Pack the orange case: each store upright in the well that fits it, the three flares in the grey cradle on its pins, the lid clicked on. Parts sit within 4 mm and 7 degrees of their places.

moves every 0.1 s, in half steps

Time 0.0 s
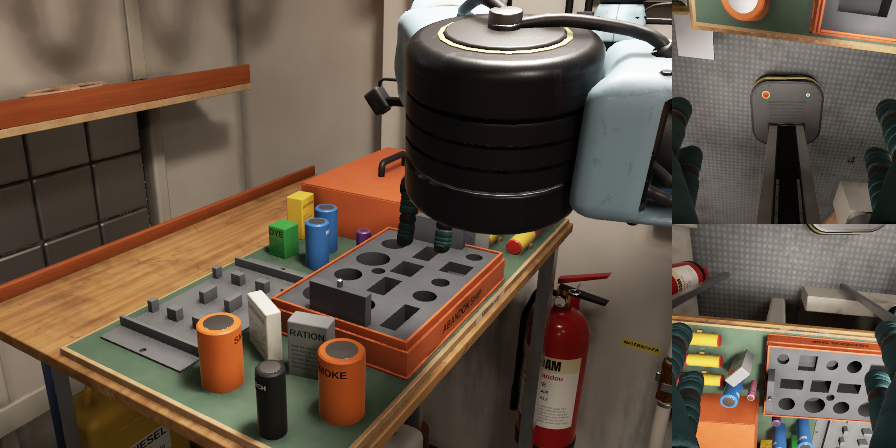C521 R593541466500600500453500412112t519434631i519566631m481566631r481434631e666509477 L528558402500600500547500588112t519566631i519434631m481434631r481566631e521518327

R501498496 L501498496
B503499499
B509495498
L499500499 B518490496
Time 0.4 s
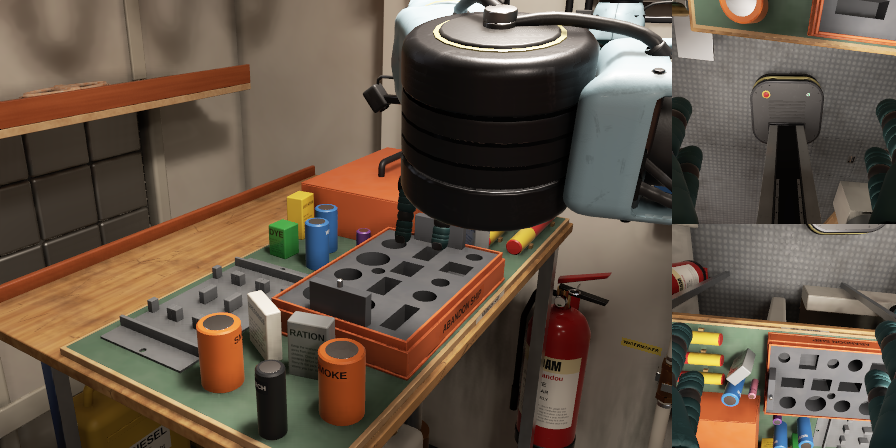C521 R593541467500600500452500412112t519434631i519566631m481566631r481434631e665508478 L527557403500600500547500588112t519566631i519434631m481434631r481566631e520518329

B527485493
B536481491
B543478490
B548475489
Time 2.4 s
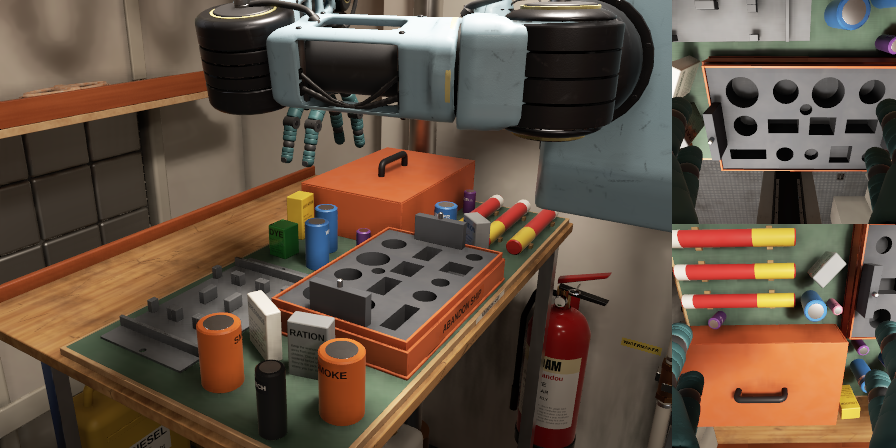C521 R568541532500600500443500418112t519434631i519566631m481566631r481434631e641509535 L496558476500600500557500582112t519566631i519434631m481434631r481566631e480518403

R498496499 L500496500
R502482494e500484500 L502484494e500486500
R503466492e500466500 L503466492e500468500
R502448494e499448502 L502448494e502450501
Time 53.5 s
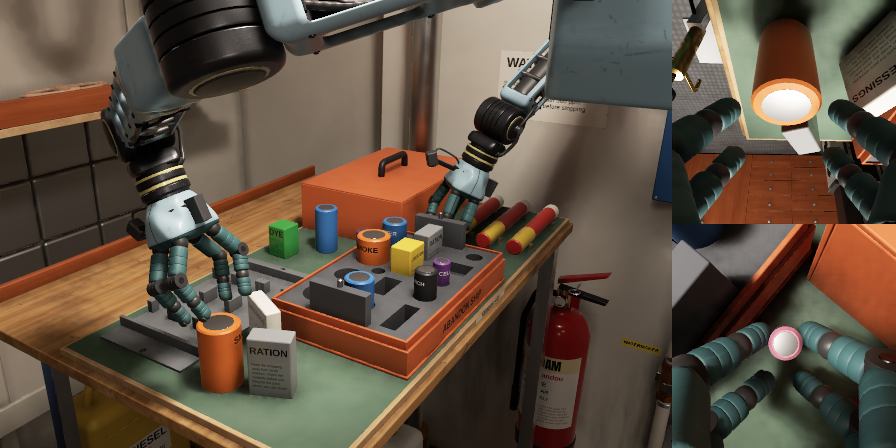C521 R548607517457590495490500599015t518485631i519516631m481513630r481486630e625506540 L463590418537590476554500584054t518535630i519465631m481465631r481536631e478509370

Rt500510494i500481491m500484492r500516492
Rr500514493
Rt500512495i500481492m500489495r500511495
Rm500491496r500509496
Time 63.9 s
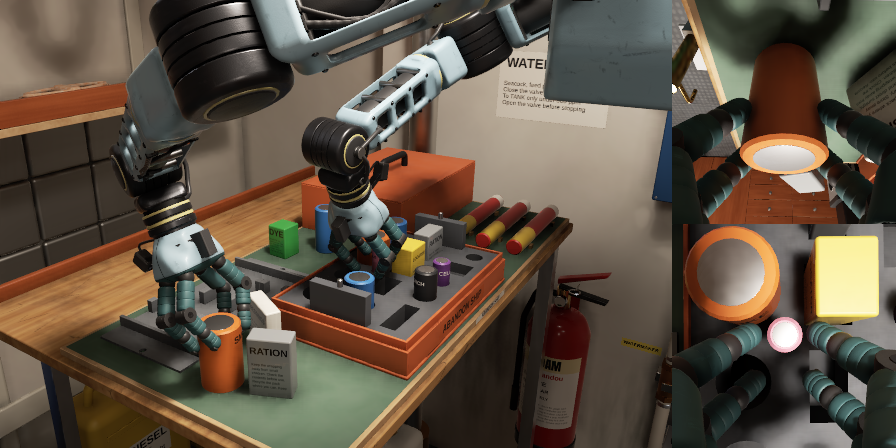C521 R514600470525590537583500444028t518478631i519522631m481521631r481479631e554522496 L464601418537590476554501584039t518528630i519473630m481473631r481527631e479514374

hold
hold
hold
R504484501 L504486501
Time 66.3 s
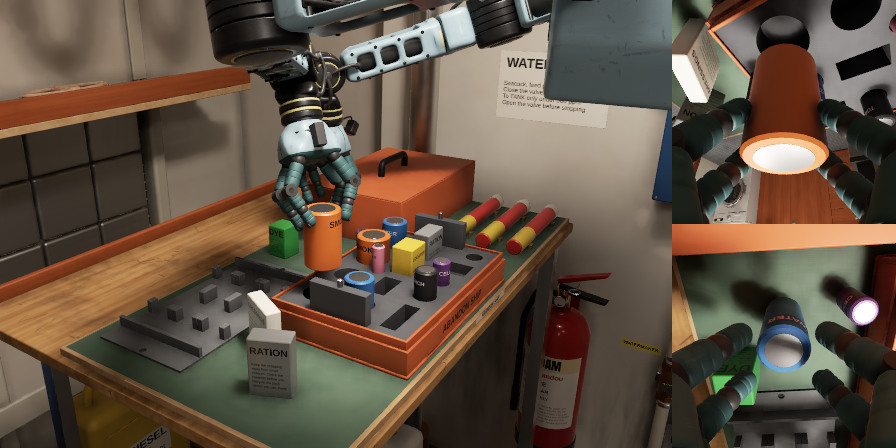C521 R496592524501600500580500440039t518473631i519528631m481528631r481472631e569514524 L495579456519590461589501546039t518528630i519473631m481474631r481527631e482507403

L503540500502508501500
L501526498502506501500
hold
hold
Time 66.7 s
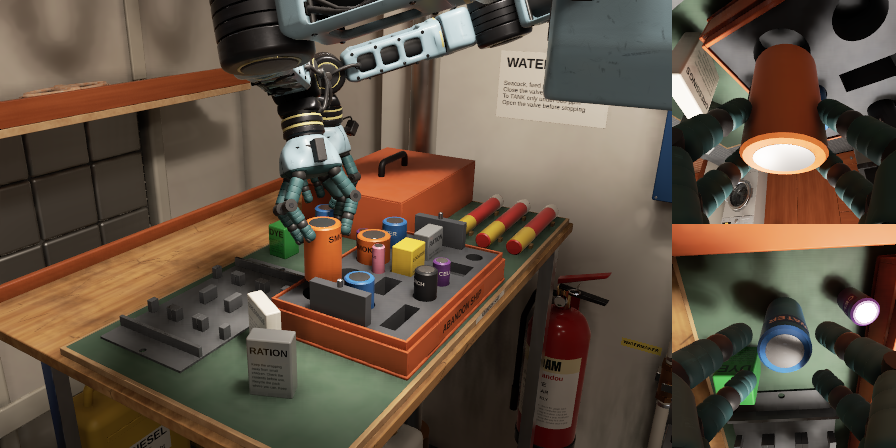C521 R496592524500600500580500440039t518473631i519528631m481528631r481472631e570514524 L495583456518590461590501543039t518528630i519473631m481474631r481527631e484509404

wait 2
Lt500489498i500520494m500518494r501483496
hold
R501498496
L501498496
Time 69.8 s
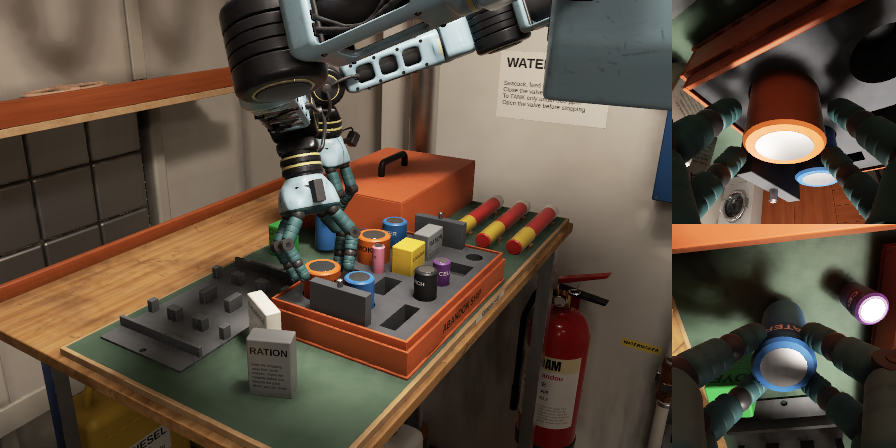C521 R496596522500600500577500436020t519482630i519518630m481518630r481482630e569516522 L494596455519592464589500546053t519535630i519466631m481466630r481534631e486515404

R515412425500508500500i500490497m500490497 L501442491503476502500
R518404404500510500500t500507498i500488496m500488496r500513495 L497458483503474502500r500495500
R521406386500510500500t500509497i500486495m500486495r500515494 L490476466503472502500t500495500i500505500m500504500r500495500
R523414376498510499500i500485494m500485494r500516493 L483488445505466504500t500500501i500501500m500500501r500499500
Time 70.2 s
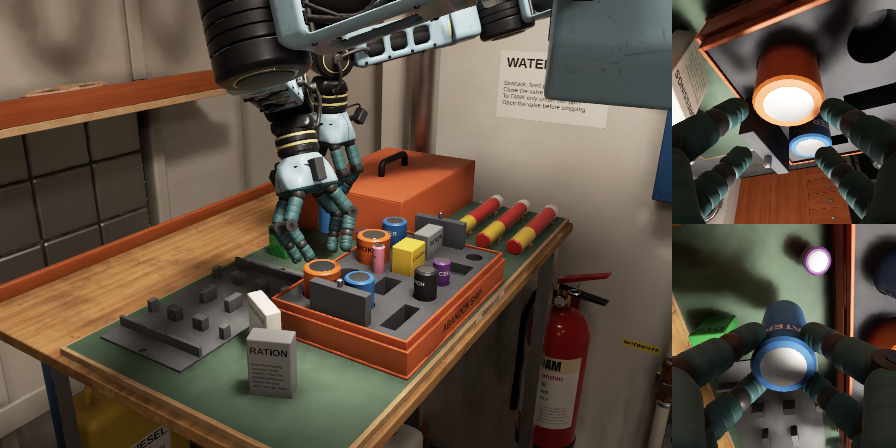C521 R498582509499600501574501433020t519482630i519518630m481518630r481481630e571511527 L494589454522593469582500558043t519530631i519470631m481470630r481530631e482512398

R526432363500510497500t499509497 L475494425505460504500t500496500i500507499m500506500r500493499
R528452357500510497500 L472498410506456505500t500498500i500502500m500503500r500498500
R529472355500510497500 L470498402505454506500t500495499i500507499m500507499r500492499
R526484363498510499500 L471500400505452506500t499500500i500499500m500501500r500500501
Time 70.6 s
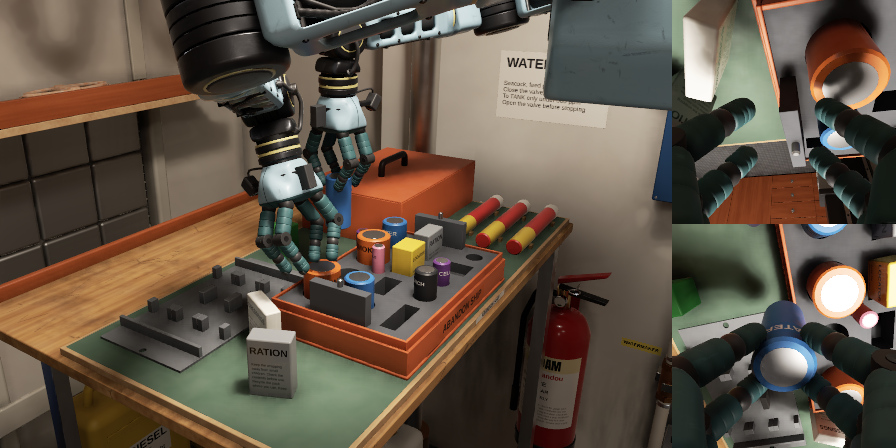C521 R501574490500600501571501429020t519482630i519518630m481518630r481482630e568510525 L490588443525594476569500572036t519527631i519474630m481474631r481526631e478510381

R522492385498510499500 L470500402504452508500m500499500r500501500
R518500411 L472504403504452508500t500501501
R514520443498506499500 L472508406502452507500i500499501r500502500e514478392
R510538470 L473514408502452507500e519480403
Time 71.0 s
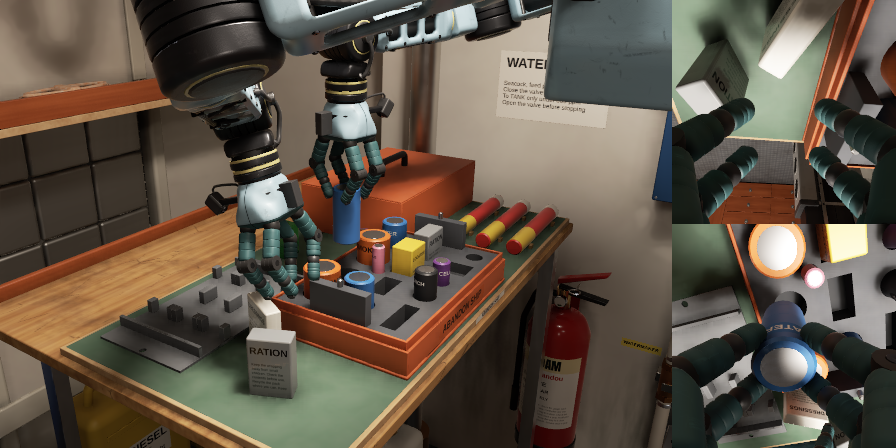C521 R504574472501600501567500426020t519482630i519518630m481518630r481482630e563512519 L485589426526596487545500589037t519527631i519474631m481474631r481526631e479507363

R507546490499504502500 L476516418502458507500
R506542499499504502500 L482518430501464506500
R504528501 L488514449501472506500
L493510465499480504500
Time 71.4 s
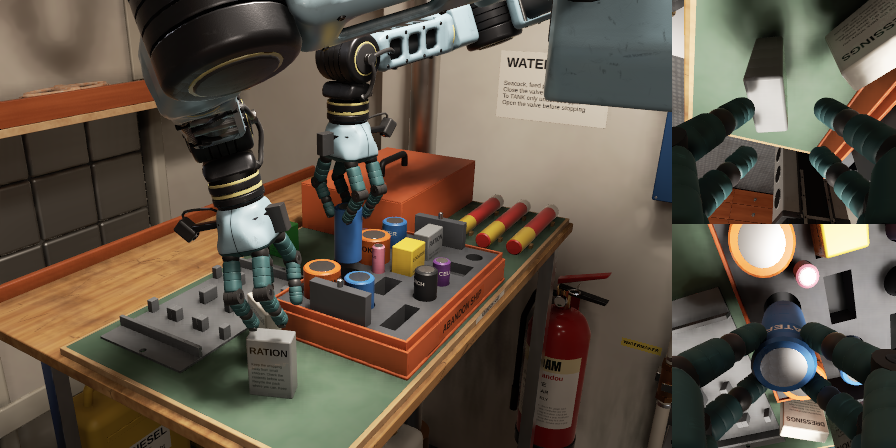C521 R505581470501600500565500424020t519482630i519518630m481518630r481482630e564515518 L481592414525597494525500597037t519527631i519474631m481473631r481526631e482505350

L497504480
hold
L502500497500498500500
L503500500
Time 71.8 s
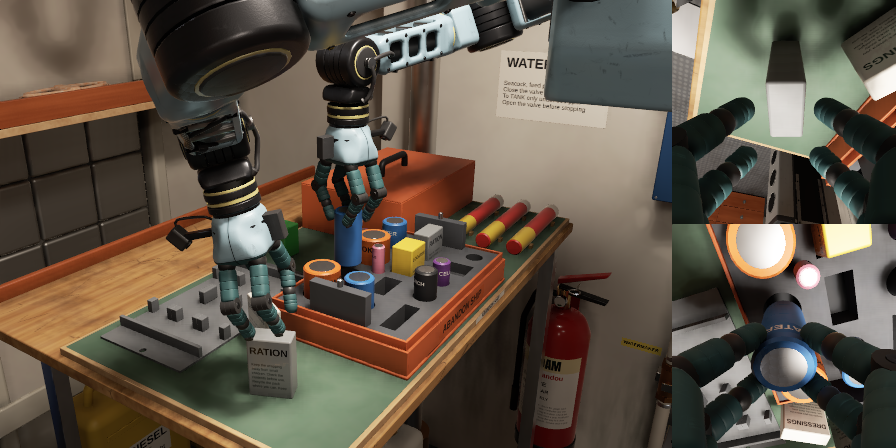C521 R505581470500600500565500424020t519482630i519518630m481518630r481482630e564515518 L480592412524597495520500598037t519527631i519474631m481473631r481526631e483505348

hold
hold
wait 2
R505498504i501485494m501485494r501515494 L503498502
hold
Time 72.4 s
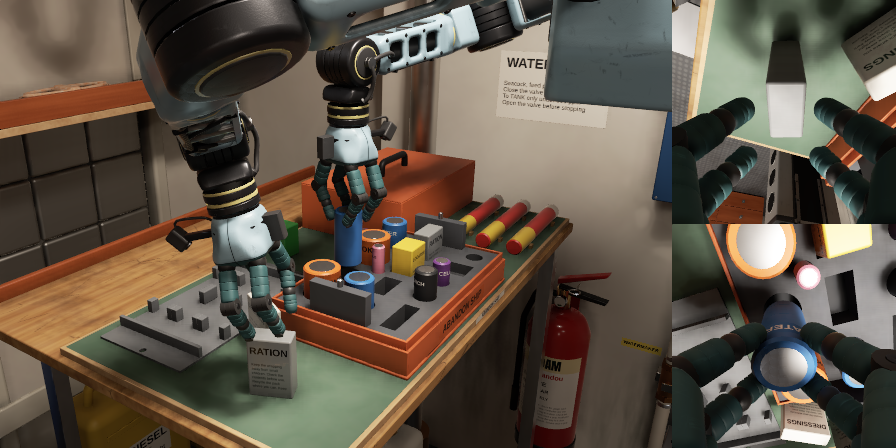C521 R505581470500600500565500424020t519482630i519518630m481518630r481482630e564515518 L480592412524597495520500598037t519527631i519474631m481473631r481526631e483505348

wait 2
L504498501
Ri501485494m501485494r501515494
Ri501485494m501485494r501515494
R503500500i501485494m501485494r501515494 L504502501
R503512500i501485494m501485494r501515494 L504512501500496500500
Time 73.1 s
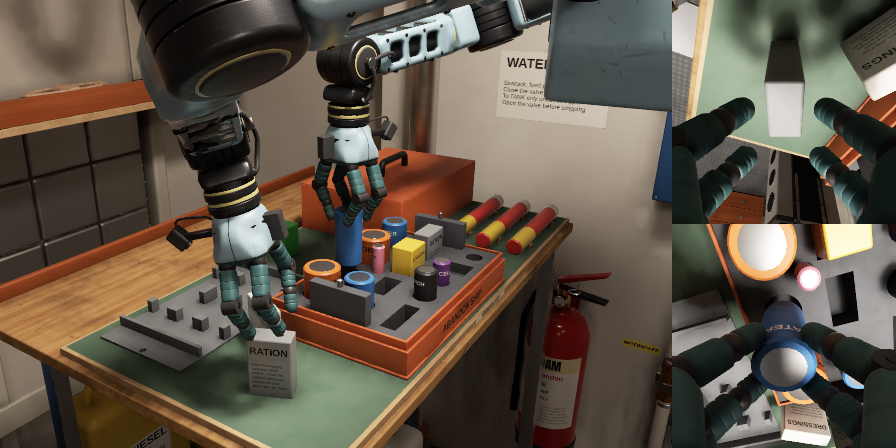C521 R505581471500600500565500424020t519482630i519518630m481518630r481482630e564515518 L480592412524597495520500598037t519527631i519474631m481473631r481526631e483505348

R502528501501500498500i501485494m501485494r501515494 L504524501500494500500
R502548501i501485494m501485494r501515494 L504536501
R502564501i501485494m501485494r501515494 L504542501t500493500i500506500m500505501r500494500
R504566501i501485494m501485494r501515494 L503538500t500489500i500511500m500511501r500489500
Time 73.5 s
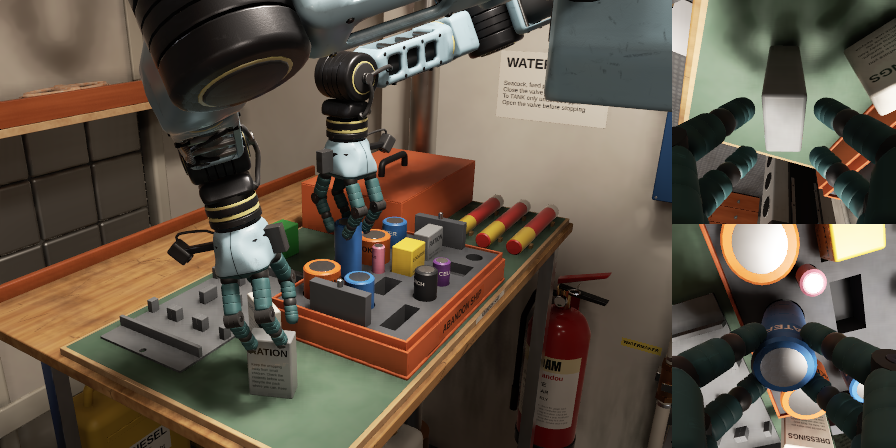C521 R505588471501600501565500424020t519482630i519518630m481518630r481482630e564518516 L480597412524597495518500598035t519525631i519475631m481474631r481526631e483507350

R504560501t500506498i501488496m501489496r501512496 L503530500t500494500i500508500m500511500
R504546501t500502499i500496499m500496499r500504499 Lt500499500i500506500m500506500r500495500
R504532501t500499500i500501500m500501500r500499500 Lt500495498i500506498m500504498r500496498
R503518500t500497500i500503500m500503500r500497500 Lt500490496i500513495m500512495r500488495
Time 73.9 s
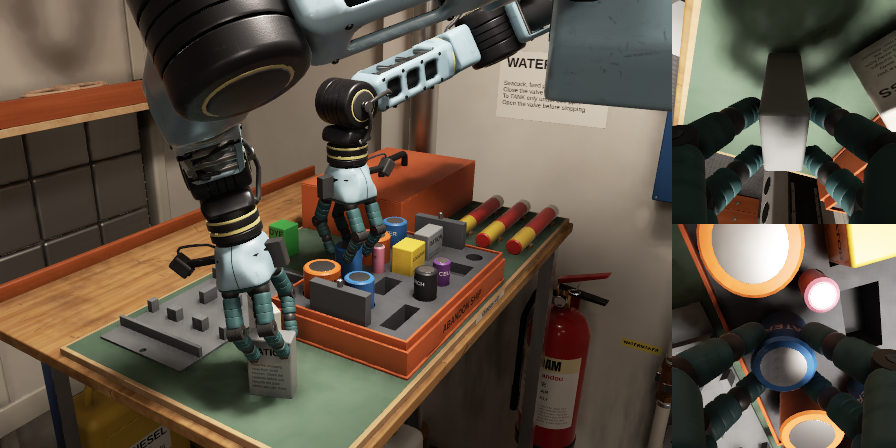C521 R505596471502600501565499424022t519481630i519519630m481519630r481481630e564521514 L480601412524597496517500598025t519520632i519480632m481479632r481520632e483508351

Rt500496500i500504500m500504500r500496500 Lt500485495i500520492m500519492r500481492
L503502500i500521491m500520492r500480492
Ri500503500 Lt500486495
Ri500501500
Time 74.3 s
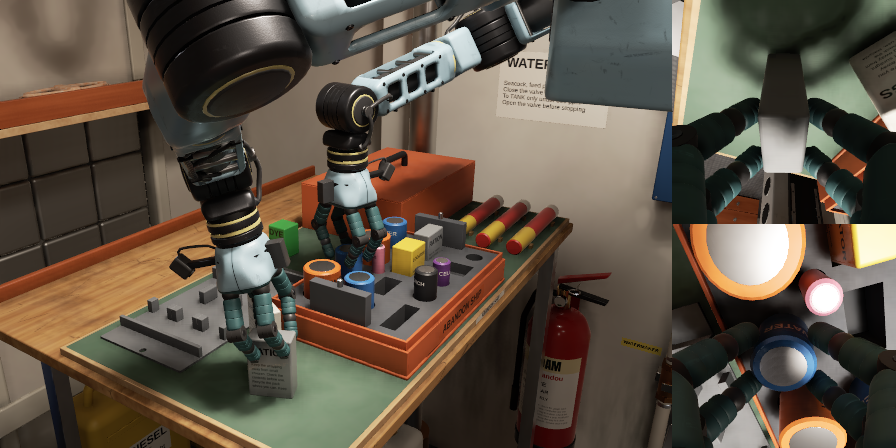C521 R505597471501600501565500424029t519477630i519523630m481523630r481477630e564522514 L480601412524597496518500598022t519519631i519480631m481480631r481519631e483508351

Rt500498500i500502500m500502500r500498500 Li500520492
R502496501t500498501i500502501m500503501 L503498500
R502482501500502500500t500497501i500503501r500498501 L504490501500498500500
R503466502500504500500t500499501i500501501 L510476503500496500500
R503454502500510500500 L524454508500486500500
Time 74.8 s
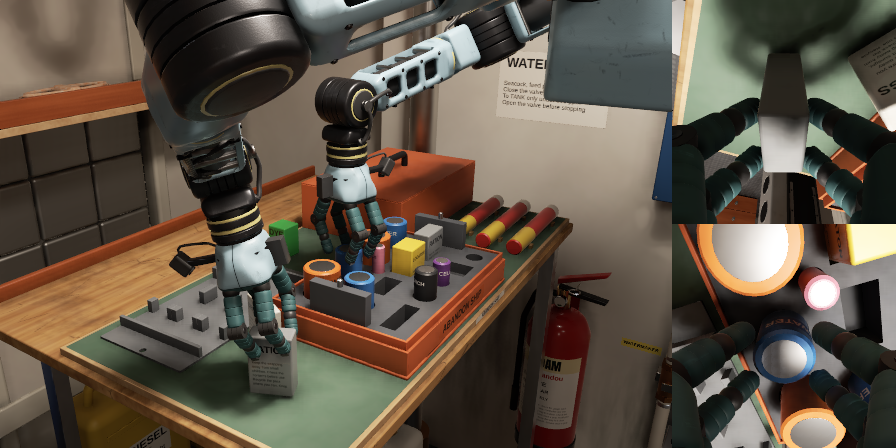C521 R505595471501600501564500423035t519474631i519525631m481525631r481475631e564521514 L481599413524597496516500599022t519519631i519480631m481480631r481519631e483508350

R504454508499516502500 L539434514500476500500
R506466532500524500500 L556420521500464500500
R509480559500530500500 L569412531500458500500
R510492591500538500500 L578410539498452499500
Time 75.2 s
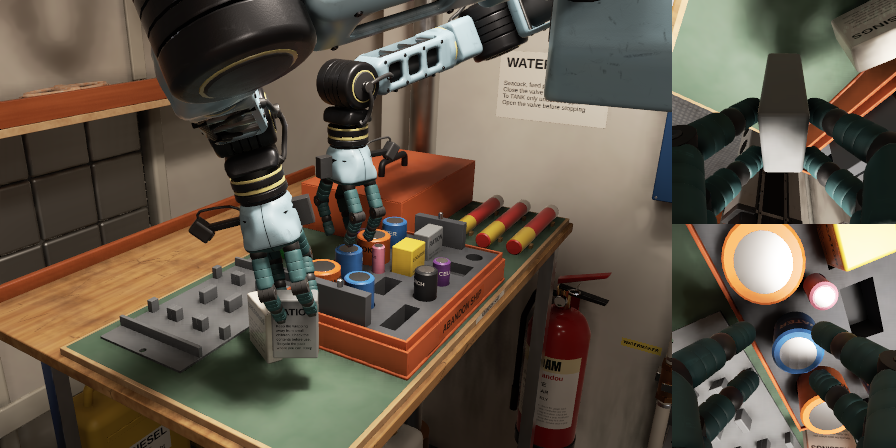C521 R505590474501600500556500417034t519475631i519525632m481526631r481474631e566519518 L488589415524597500501500600022t519519631i519480631m481480631r481519631e484504346

R511496614500546500500 L582412547498450499500
R513502628500550500500 L583416556500450497500e492486511
R512508633500552500500 L584424561500450497500e486490527
R512522630502554501500 L583434573501450498500e479498546
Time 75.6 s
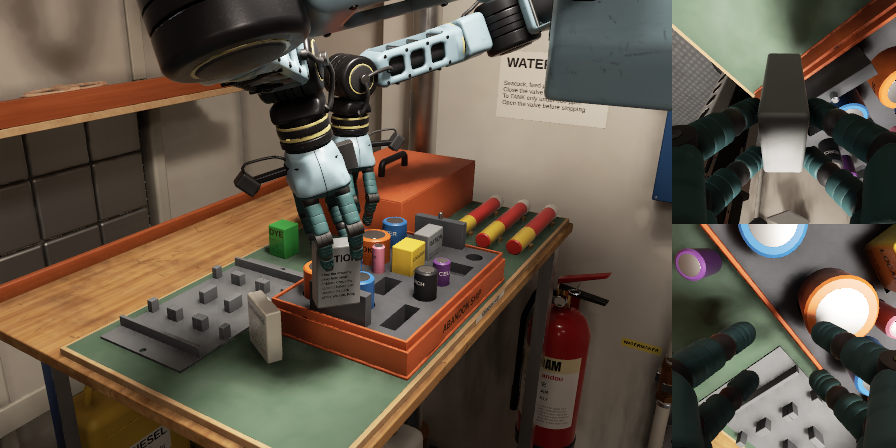C521 R506590495501600500529499404034t519475631i519525632m481526631r481474631e573518525 L502575425523597507470500596022t519519631i519480631m481480631r481519631e483502347

R512538623502554501500 L579448582501450498500e473504567
R513550608502548501500 L572466595501450498500
R511554590502542501500 L565482602500450497500
R510546564502532501500 L553494603501452498500
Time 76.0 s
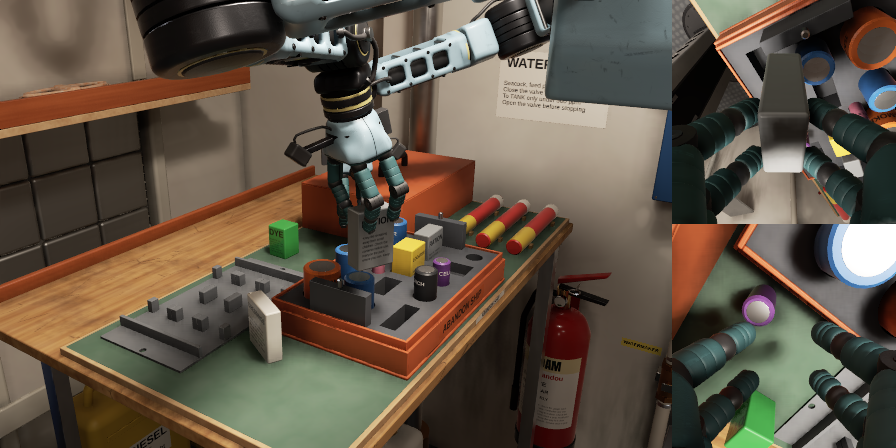C521 R508598512501600500504500400034t519475631i519525632m481526631r481474631e578519528 L512570440521597513446501584022t519519631i519480631m481480631r481519631e479504358

R508534543502522501500 L543502598501454498500
R504518522502514501500 L532522588503456500500
L524546579503458500500
L517564565503460500500
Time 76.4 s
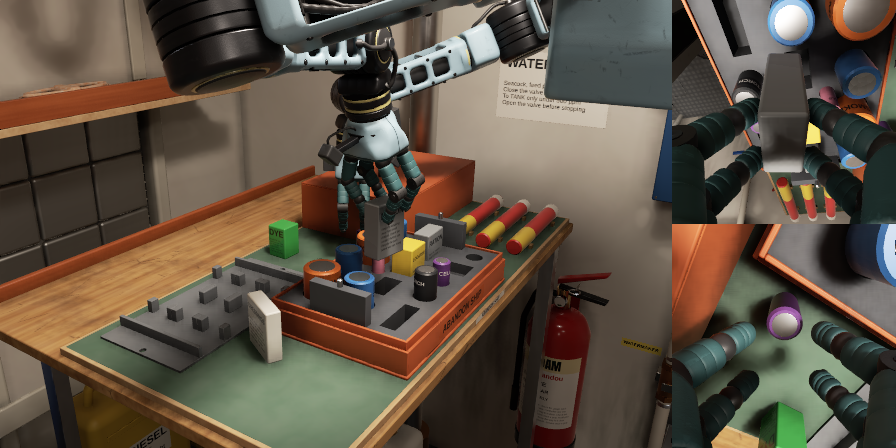C521 R508601516501600500496500400034t519475631i519525632m481526631r481474631e579520528 L517572453518597517430501571022t519519631i519480631m481480631r481519631e478509373

L512570551503464500500
L507558535503472500500
L503542520503480500500
L501524508
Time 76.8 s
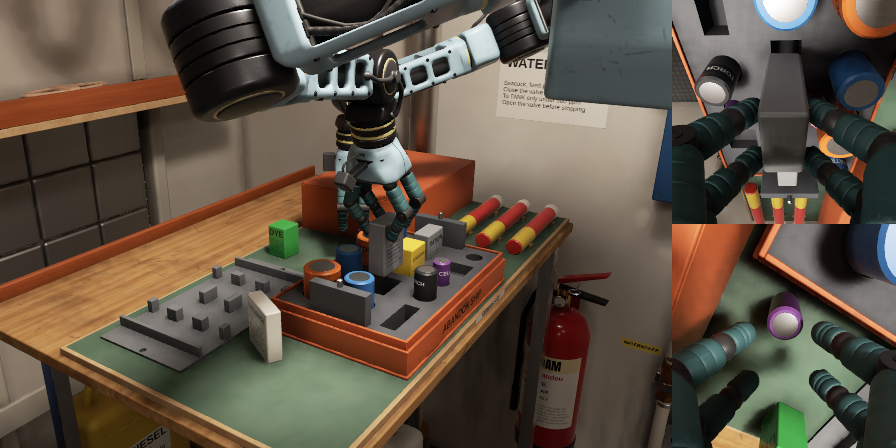C521 R508601516501600500496500400034t519475631i519525632m481526631r481474631e579520528 L518582460515597521418501558022t519519631i519480631m481480631r481519631e480515380

L502512501502494501500
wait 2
R503500500
L501498498
hold
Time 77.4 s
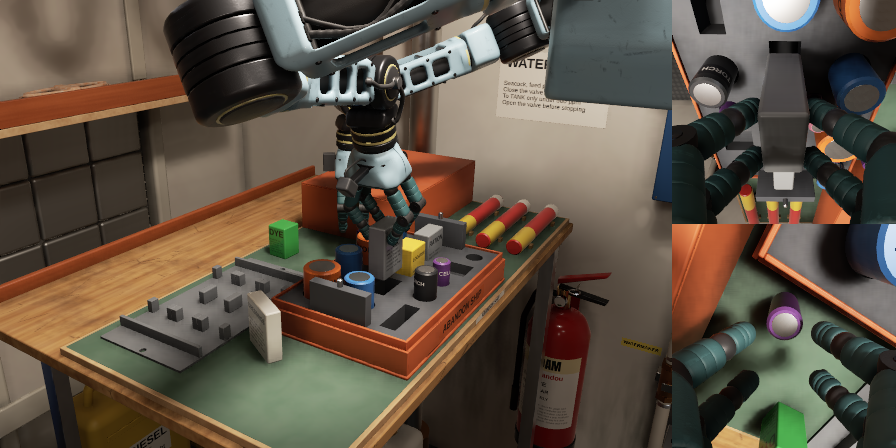C521 R508601516501600500496500400034t519475631i519525632m481526631r481474631e579520528 L518584460515597521417500556022t519519631i519480631m481480631r481519631e480516380

hold
R502498497 L500498497
R501498496
hold
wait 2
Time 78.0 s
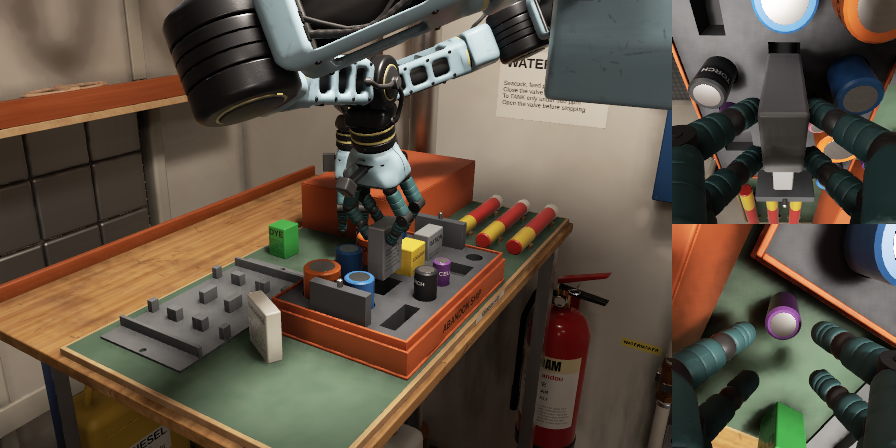C521 R508601516501600500496500400034t519475631i519525632m481526631r481474631e579521527 L518583460515597521417500556022t519519631i519480631m481480631r481519631e480516379

hold
R503508500 L501512498500498500500
R503518500499500502500 L501526498500498497500e502506504
R503528500 L501546498e506514505
R501532498t500506500i500494500m500494500r500506500 L501560498e510520507
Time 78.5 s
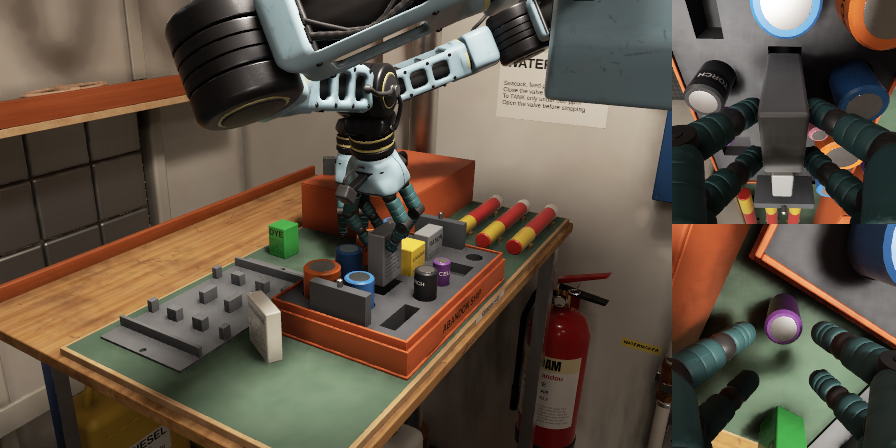C521 R508604516500600500496500400034t519475631i519525632m481526631r481474631e579522527 L518587460515596521417501556022t519519631i519480631m481480631r481519631e480517380

R501528498t500511500m500489500r500512500 L502562497
R501522498i500494500m500489500r500511500 L504558498t500490497i500516494m500514495r500485495
Rt500505500i500494500m500494500r500506500 L504544498502500501500t500497499i500505498m500505498r500495498
R504506498t500502499i500494498m500497499r500503499 L502530497t500501500i500499500m500499500r500501500
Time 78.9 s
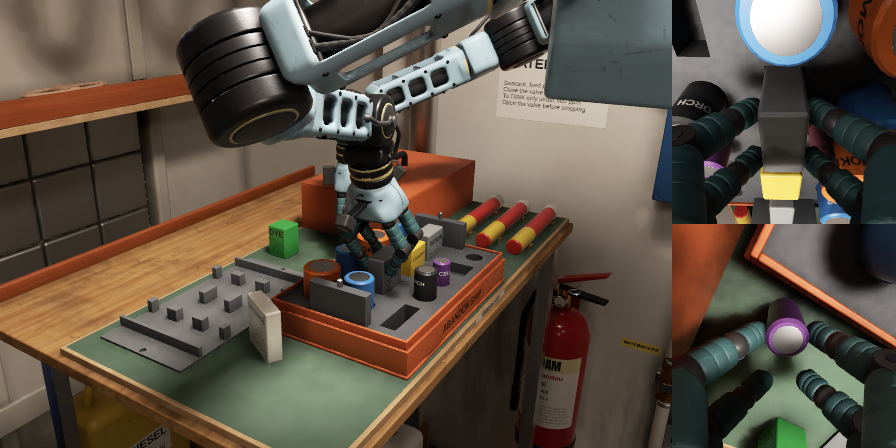C521 R508607516500600500496500400022t519483632i519521632m481516631r481485631e578523525 L518596460516596521417501556023t519519631i519480631m481480631r481519631e482520381

Rt500507497i500486495m500492496r500509496 L501516498t500503500i500497500m500497500r500503500
Rt500512495i500480492m500485493r500515493 Lt500505500i500495500m500496500r500505500
Rt500514495i500480492m500484493r500516493
Rt500514495i500479492
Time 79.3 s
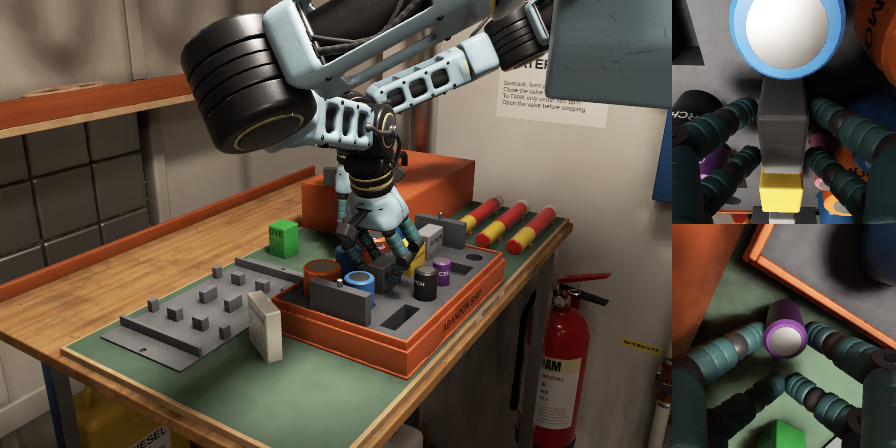C521 R508608516500600500496500400020t519483631i519519631m481506627r481494627e578523525 L518599460515596522417501556032t519524631i519476631m481476631r481523631e483521381

R501500498
Lt500501500m500499500r500501500
R501498498 L501496498
R501488498500498500500 L501484498500496500500
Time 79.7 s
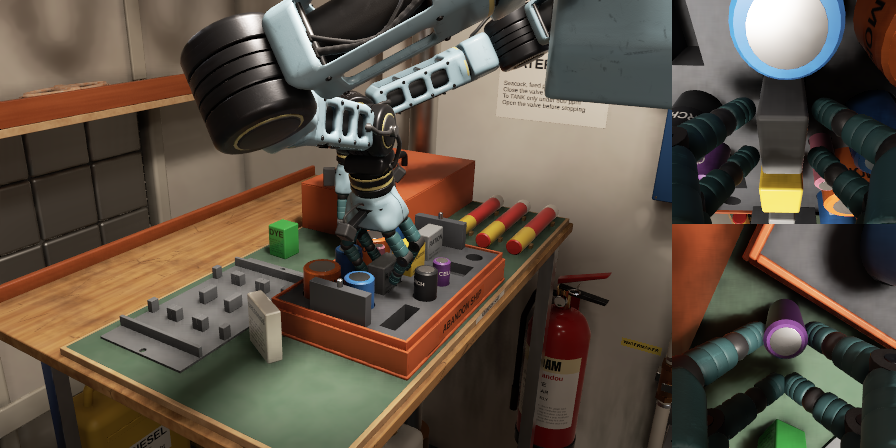C521 R508608516500600500496500400020t519483631i519519631m481506627r481494627e578523525 L518599460515596522417501556035t519525631i519474631m481475631r481525631e483521381

R501472498500496500500 L501468498499492502500
R503444500500486500500 L501448498496484502500
R504420498500476500500 L503438500495478504500t500499500i500501500m500501500
R510404493500468500500 L502442497495474504500t500496499i500507498m500507499r500494499
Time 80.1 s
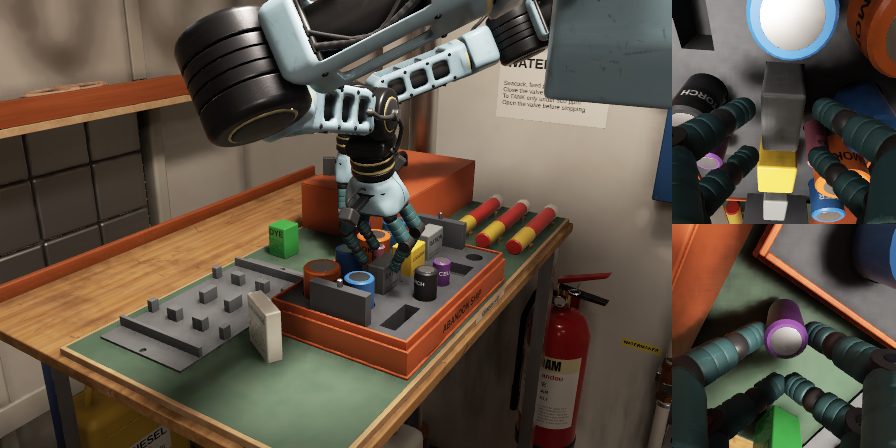C521 R508601516500600500502500400020t519483631i519519631m481506627r481494627e580520528 L517592460513597521413501550035t519525631i519474631m481475631r481525631e482519380

R521400485500464500500 L496456495495474504500t500499500i500501500m500501500r500500501
R544404467498458499500 L479474485493472502500t500495499i500508498m500508498r500492498
R566410449500454497500 L460486473490468503500t500501501i500499501m500498501r500501501
R588426433500450497500 L441494462490462503500e492482467
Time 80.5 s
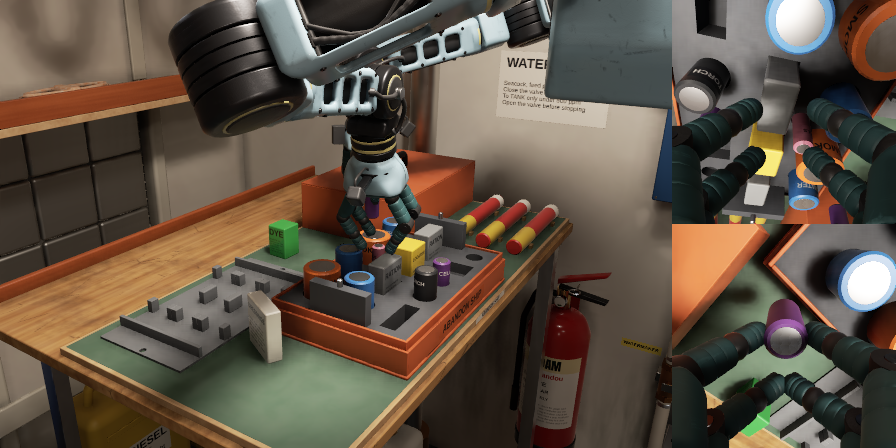C521 R513586512500600500523500403020t519483631i519519631m481506627r481494627e585514533 L515587459508598520407501536026t519522630i519480630m481480630r481520630e481518379

R604442422500448497500 L430498457489456505500i500497501r500503501
R613462416498448496500 L424500452488454503500m500498500
R618478413498448496500e550486519 L420500450488452503500
R620490414498448496500 L419500451487452501500
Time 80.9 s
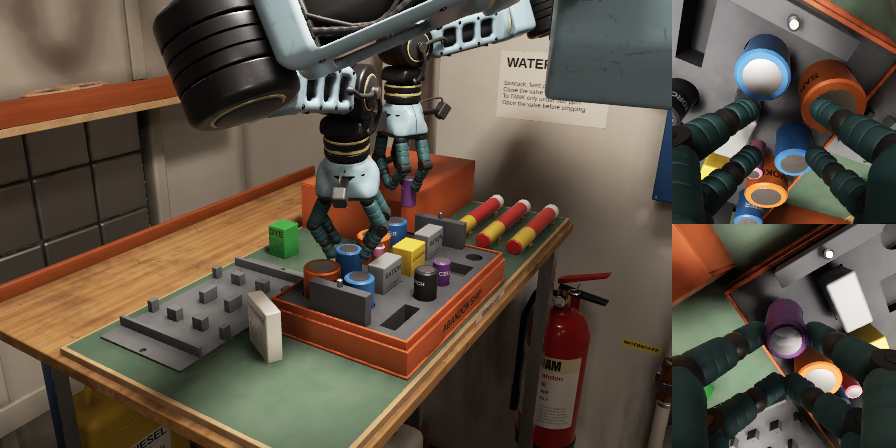C521 R527579502500600500545500411020t519483631i519519631m481506627r481494627e595511538 L505586453503599516401501515031t519524631i519477631m481477631r481523631e480515372

R617498414498448496500 L419500451487450501500
R609510421498452496500 L419506451487450501500
R597524427498454496500 L419512451487450501500
R580544442500460497500 L421522452488452499500
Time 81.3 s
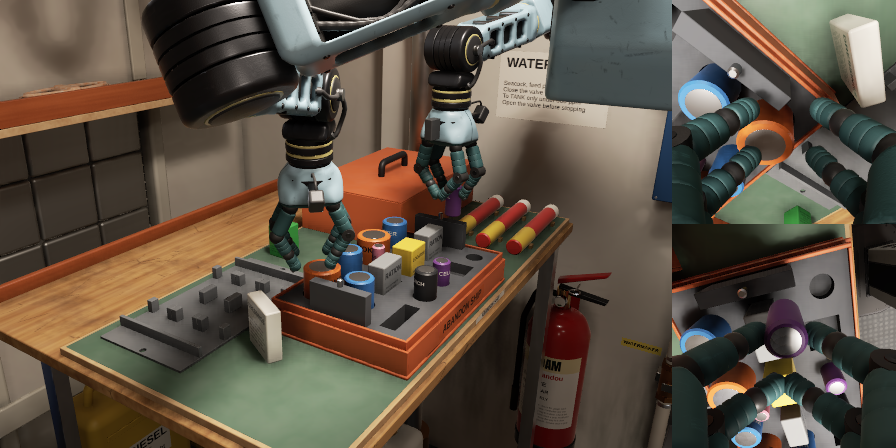C521 R546580488501600500570499428020t519483631i519519631m481506627r481494627e601512539 L490587444500600508401501485031t519524631i519477631m481476631r481523631e480513366

R560558455500464497500 L426528456488454499500
R538558471500470497500 L435534460490458497500
R522546484500478497500 L446534466490464497500
R510528493 L460526476494472498500
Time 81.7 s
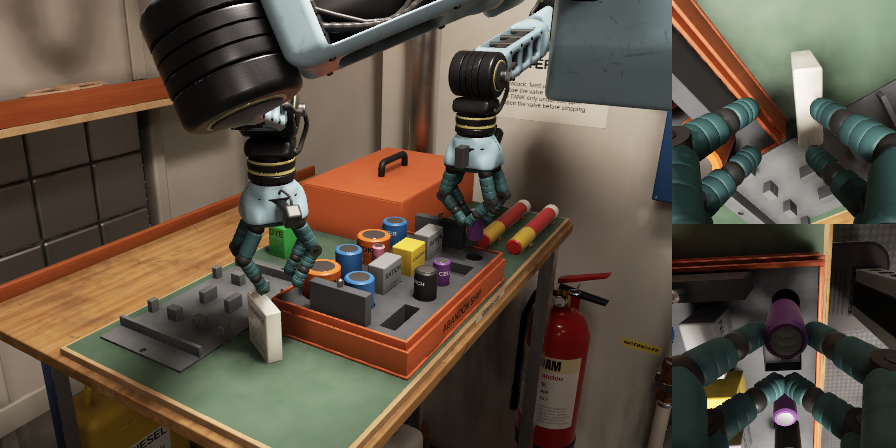C521 R554589482502600501581498442020t519483631i519519631m481506627r481494627e602516538 L479592437500600502407501462031t519524631i519477631m481476631r481523631e481514363

R505512496500494500500 L475518484496480499500
R504504498
hold
hold
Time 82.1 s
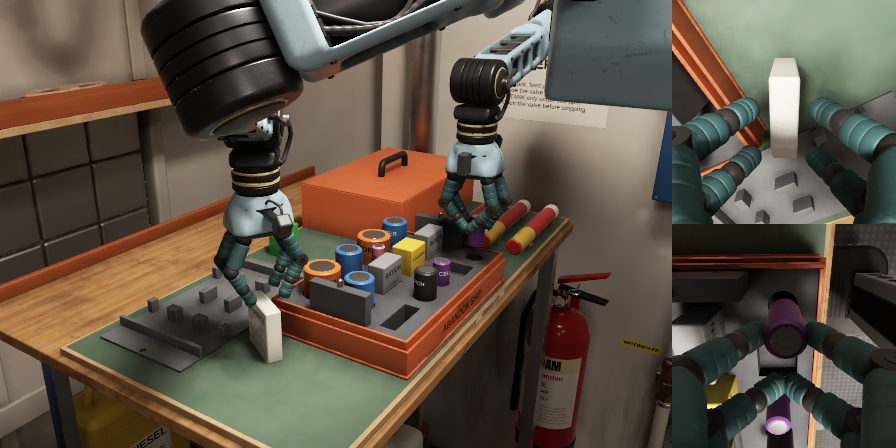C521 R554590482503600501583498444020t519483631i519519631m481506627r481494627e601516537 L476595436501600501411501454031t519524631i519477631m481476631r481523631e481514363

hold
R500512500 L503508500
R500526500 L503520500
R502538501 L503530500e501506513
